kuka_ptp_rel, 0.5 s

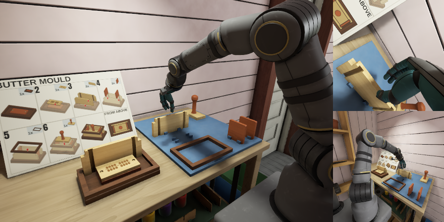R joints -53 23 -51 99 3 30 4, 560 46 123, 0 -22 -98, 100 0 0, 26, tips 12 20 104, 17 59 105, 3 59 105. Torso joints 587. Base. Camera -24 450 382, 78 -52 -35, -56 -83 0

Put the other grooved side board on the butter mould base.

PTP_REL {A1 0.98, A2 0.96, A3 0.20, A4 0.08, A5 -0.10, A6 -0.91, A7 -0.46}
GRIP(26.6)
